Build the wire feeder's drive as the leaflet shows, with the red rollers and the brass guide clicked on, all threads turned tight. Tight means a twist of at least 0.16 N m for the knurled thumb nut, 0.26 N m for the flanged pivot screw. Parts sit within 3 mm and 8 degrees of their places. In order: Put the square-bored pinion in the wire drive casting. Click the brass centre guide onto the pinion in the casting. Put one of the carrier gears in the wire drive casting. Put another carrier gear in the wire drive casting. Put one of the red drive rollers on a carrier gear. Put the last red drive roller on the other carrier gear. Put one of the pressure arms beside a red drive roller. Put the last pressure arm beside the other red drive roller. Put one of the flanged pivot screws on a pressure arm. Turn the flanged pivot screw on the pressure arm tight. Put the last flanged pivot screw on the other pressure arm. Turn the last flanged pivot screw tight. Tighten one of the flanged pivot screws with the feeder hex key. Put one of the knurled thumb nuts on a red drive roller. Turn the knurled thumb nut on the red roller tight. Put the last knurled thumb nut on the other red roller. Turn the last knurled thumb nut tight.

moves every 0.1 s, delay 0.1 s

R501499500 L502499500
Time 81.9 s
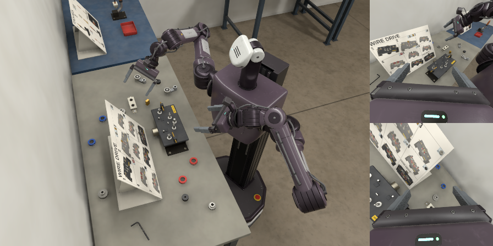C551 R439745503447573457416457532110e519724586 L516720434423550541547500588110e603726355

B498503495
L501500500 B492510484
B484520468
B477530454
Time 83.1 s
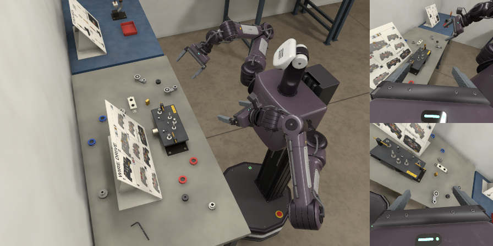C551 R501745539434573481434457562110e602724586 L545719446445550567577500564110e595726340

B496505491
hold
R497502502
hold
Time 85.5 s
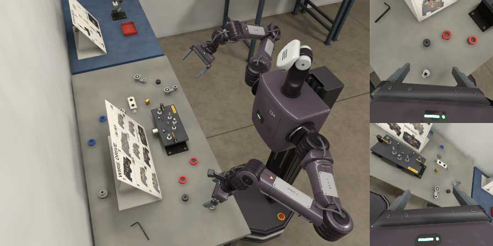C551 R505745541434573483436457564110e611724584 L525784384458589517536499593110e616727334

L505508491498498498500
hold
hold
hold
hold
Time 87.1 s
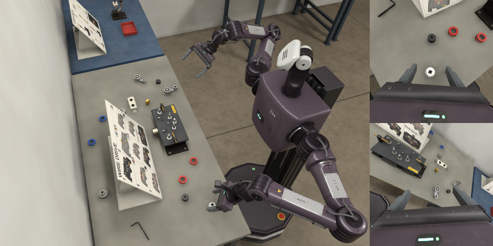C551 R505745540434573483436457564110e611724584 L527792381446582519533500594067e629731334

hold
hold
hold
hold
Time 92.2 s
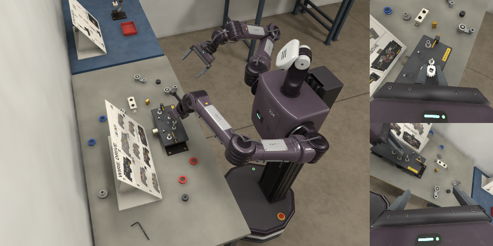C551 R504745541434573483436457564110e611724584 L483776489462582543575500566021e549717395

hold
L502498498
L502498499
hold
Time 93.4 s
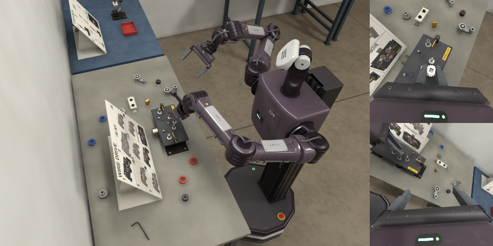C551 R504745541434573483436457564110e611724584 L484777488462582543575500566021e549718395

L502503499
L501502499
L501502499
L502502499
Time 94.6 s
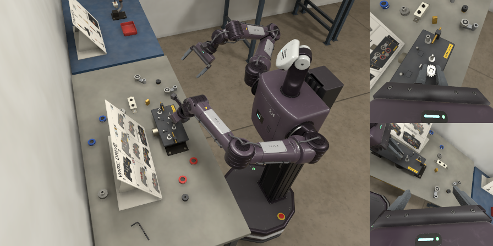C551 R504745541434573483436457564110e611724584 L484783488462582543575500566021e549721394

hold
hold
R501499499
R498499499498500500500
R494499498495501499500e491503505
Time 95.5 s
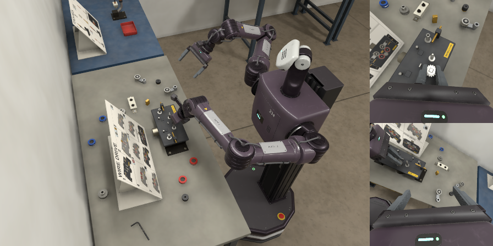C551 R499746540435572476437467570110e605727586 L484784488462582543575500566021e549721394

R471509492483505494500e466513508
R468513491483506492500e461512505
R465517488484506490500e456510503
R462522486486507489500e452507501
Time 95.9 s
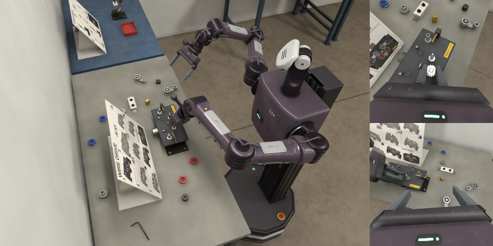C551 R486750537440570462441493580110e590732589 L484784488462582543575500566021e549721394

R462526485489508487500e450504496
R462529484492509486500e450498492
R463531485496510486500e450494489
R465531489500510487500
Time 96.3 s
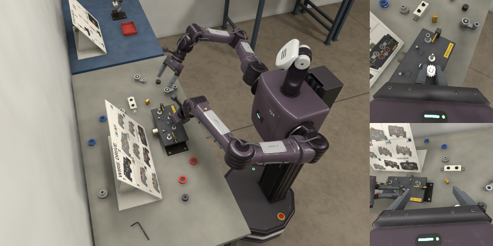C551 R468762531449574455452519586110e568734588 L484784488462582543575500566021e549721394

R467529493503511489500
R469525499505512491500e461484482 Le500501503
R471520506507513492500e466480480
R472512512509513495500e470478480 Le500498504
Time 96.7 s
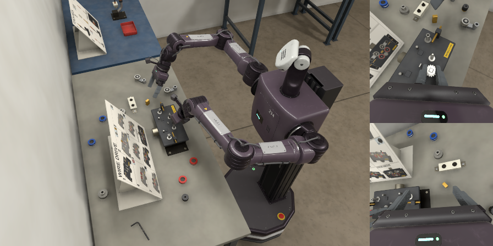C551 R452776528458584465471524593110e549729581 L484784488462582543575500566021e549722394

R476508516511513497500e475479480
R478500520511512499500e478479480
R482497520509511500500e482481482
R486494518508509501500e487485485
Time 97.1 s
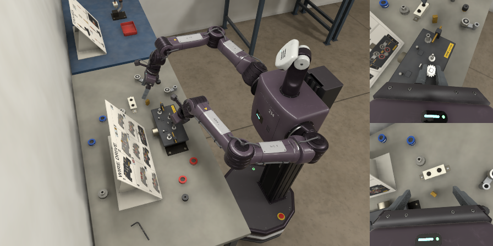C551 R440780535458590486491511599110e538720573 L484784488462582543575500566021e549721394

R489493515507507501500e490488487
R493494511505505501500e492491490
R497496506503503501500e495495494
hold
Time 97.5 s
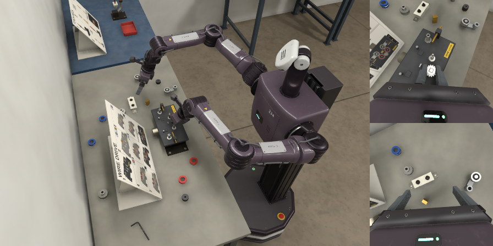C551 R435778542457590500502501600110e534714568 L484784488462582543575500566021e549721394

hold
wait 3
R502498499
hold
R502498499
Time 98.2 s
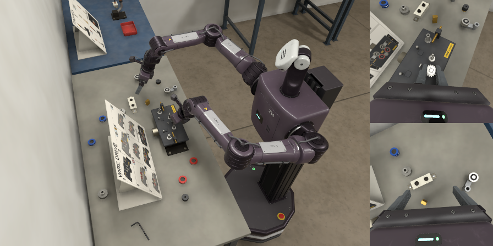C551 R434777542456590501503500600110e534714568 L484784488462582543575500566021e549721394

hold
hold
L501501500500500500510
L501501500500500500508
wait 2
R502499499500501500460 L501496499
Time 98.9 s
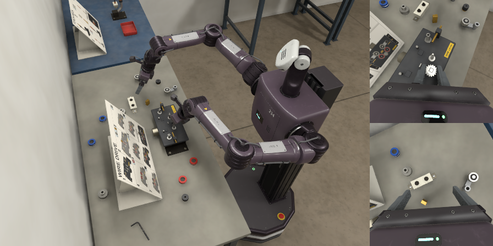C551 R434777542456590501503500600110e534714568 L484784488462582543575500566031e549721394

R505498497500503500460 L502487499
R508498494500507500460 L503480496500499500500
R511498492500511499500 L506481484500496499500
R513499490500514499460 L509486471499493498500
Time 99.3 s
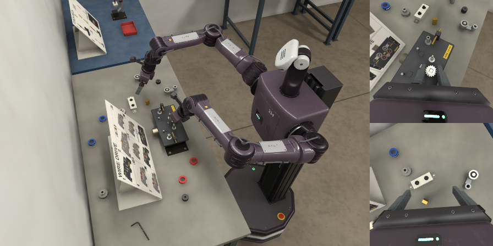C551 R436777541457590504509500600102e534714568 L484780488462582543574500567029e549719393

R513503488500516500460 L512493458499490496500
R513508489500517500465 L514497450499487496500
R511515490500518500500 L515499447499486496500
R510521492501517500500 L515500448499487496500
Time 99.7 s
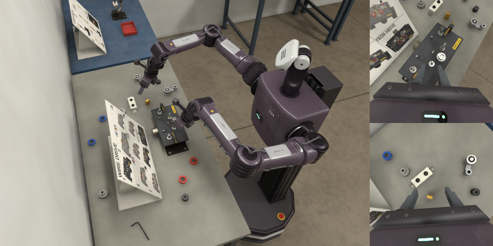C551 R441779537459590513532500595068e532713565 L489776471459584536563497577029e554716381

R509522494501515501500 L515500448499487496500
R507519495500513501500 L516500448499486495500
R505515496500509500500e491500489 L516499448498486495500
R504511498500504500500e494499492 L516499447498487496500
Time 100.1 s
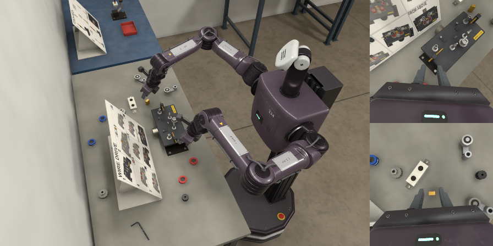C551 R444788534463590523553500585038e528714561 L495776447458587526546495589029e562717366

R503505499 L516500447499487496500e526491475
R502500500 L516500447499486496521e529482478
L516499448498486496500e529484480
R501499500 L516500448498486497500e530488481
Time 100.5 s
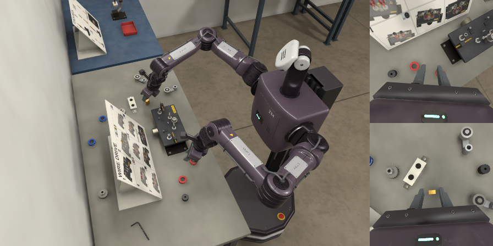C551 R445792533464590524556500583038e527714560 L501776424459590516526494596029e574713354

L515500447499486498500e531494481
R501499499 L515500447499486499500e531499482
L515500447499486500500e532497485
L515500448498486501500e531499486
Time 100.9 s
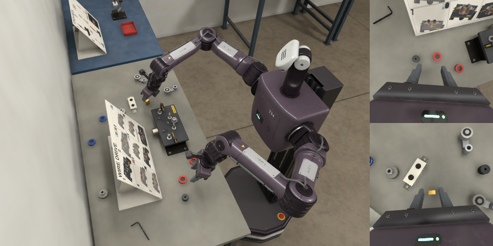C551 R444792533464590524556500583038e527714560 L508776400460591506504496600050e589710345

L516500448498486501500e529505487
L516500447499486500500e529509488
L515500447499486500500e528509490
L515500447498486501500
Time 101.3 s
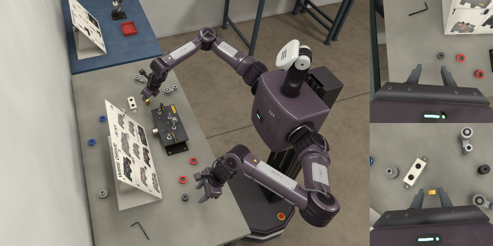C551 R445792533464590524556500583038e527714560 L514776377459591495483497598050e603711339

L516500448498486501500
L515500449499486500500
L514499451499486500500
L513500457498488500500
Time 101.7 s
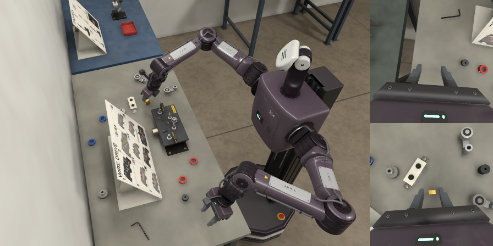C551 R445792533464590524556500583038e527714560 L520777354460590485462499592050e615716335

L510500468498491501500
L507499479499494501500
L504499490
hold
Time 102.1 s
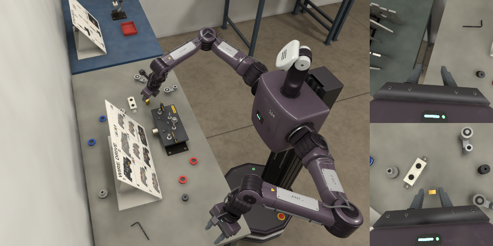C551 R445792533464590524556500583038e527714560 L524777339462590478449500586050e621719334

hold
hold
hold
hold
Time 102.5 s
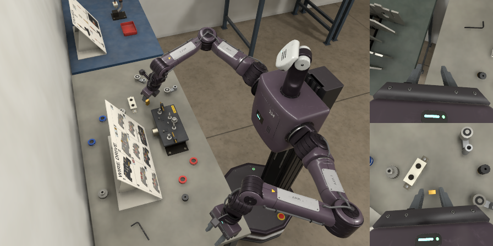C551 R445792533464590524556500583038e527714560 L524777338462590478449500586050e621719334

R501499501 L501499502
hold
R500499501500501500500
hold
hold
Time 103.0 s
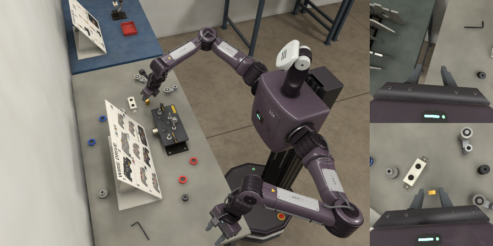C551 R444792533464590525557500582038e527714560 L524777339462590477449500586050e621719334

hold
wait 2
R502505500
R503512500
R503515500
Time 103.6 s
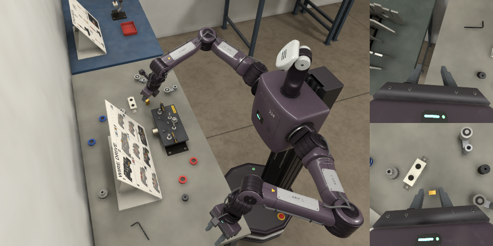C551 R444793533464590525557500582038e527714560 L524777338462590478449500586050e621719334

R502514500500500501500
R502513500
R503511500500499500462
R502505499
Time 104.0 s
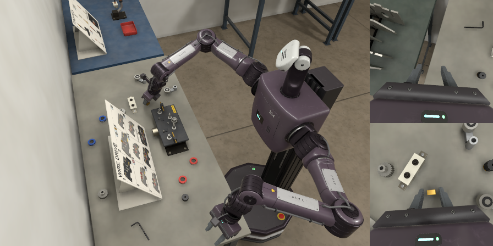C551 R445799533464590525557500582038e526717560 L524777338462590478449500586050e621719334

R502501500500500500500
R501499500
R501499500
hold
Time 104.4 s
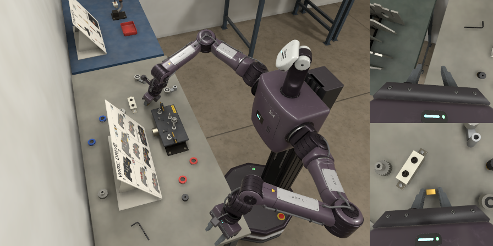C551 R445801533464590525557500582026e526717560 L524777338462590478449500586050e621719334

hold
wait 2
R502491499500499500500
R504481495500497500500
R510474487500492500500
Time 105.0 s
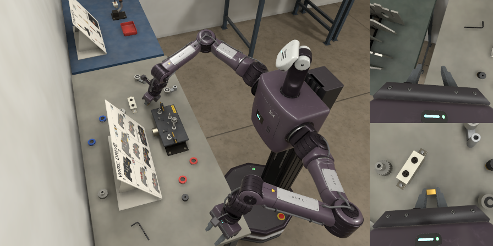C551 R445800533464590525556500583022e526717560 L524777338462590478449500586050e621719334

R516472478500487499500
R519470473499485498500
R520469471499483498500
R520469470499482498500e505488501
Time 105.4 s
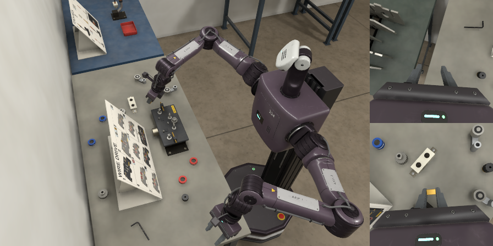C551 R451788524461591518541500591022e530714563 L524777338462590477449500586050e621719334

R521471470499483498500
R521478469500483499500
R522488468500482499500
R522496467499482500500
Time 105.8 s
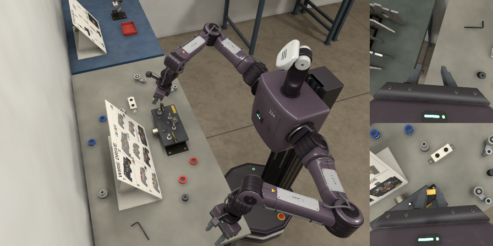C551 R460776510460591506515500599022e532710564 L524777338462590478449500586050e621719334

R523501467499482501500
R523504467499482502500e499498497
R522505468499483502500
R520505471500485502500
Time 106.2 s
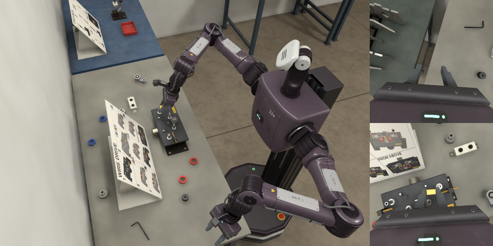C551 R470776495459591494487500599022e532710564 L524777338462590478449500586050e621719334

R518507475500487502500
R512510485499491501500
R505512494
R501507500
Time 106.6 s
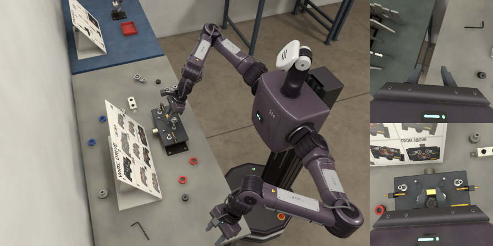C551 R477780484458590486468500595022e531710563 L524777338462590478449500586050e621719334

R501502501
hold
hold
hold
hold
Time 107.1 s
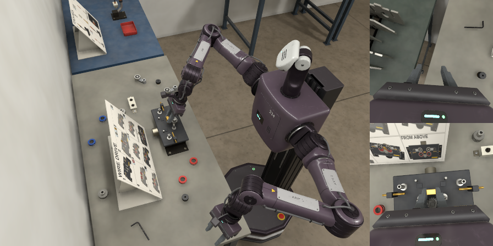C551 R477782484458590485468500595022e531711563 L524777338462590478449500586050e621719334

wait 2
R501501500500499500500
R501503500
R501503501
R501503501
R501503501
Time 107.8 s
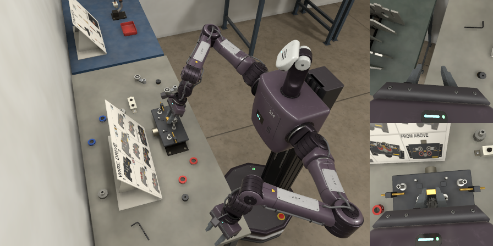C551 R477783484459590485467500594022e531711563 L524777338462590478449500586050e621719334

R501503501
hold
hold
hold
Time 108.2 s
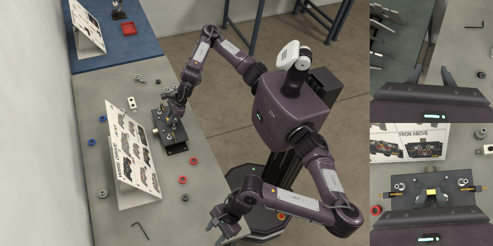C551 R477784484458590485467500594022e530712563 L524777338462590478449500586050e621719334

R502502500
R502505500
R501506501
R501505501
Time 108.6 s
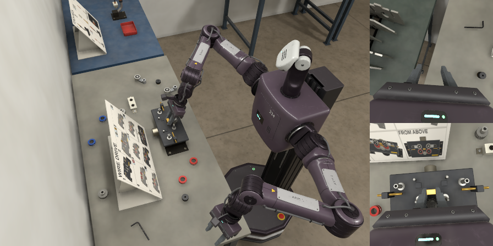C551 R477786484458590485467500594022e530712563 L524777338462590478449500586050e621719334

R501508501
R501510501
R501510501
hold
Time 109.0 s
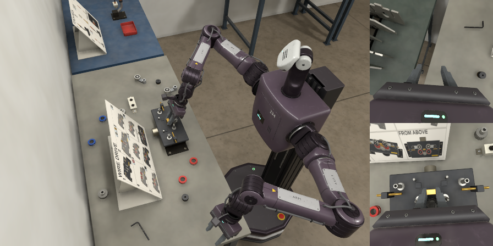C551 R477786484457589485467500594022e530713563 L525777338462590478449500586050e621719334

hold
R501506501
R501502501
R501499501
R501496500
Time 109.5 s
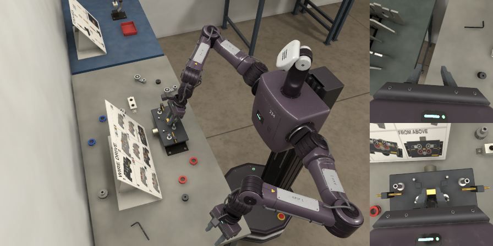C551 R477786484458590485467500594022e530713563 L524777338462590478449500586050e621719334

R501495500e499494496
hold
hold
hold
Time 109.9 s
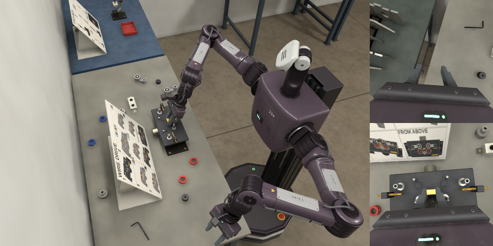C551 R477786484459590485467500594022e530712563 L524777338462590478449500586050e621719334

R501497500500500500500
R501499500
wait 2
R501499501500500500510
R501499501500500500508
hold
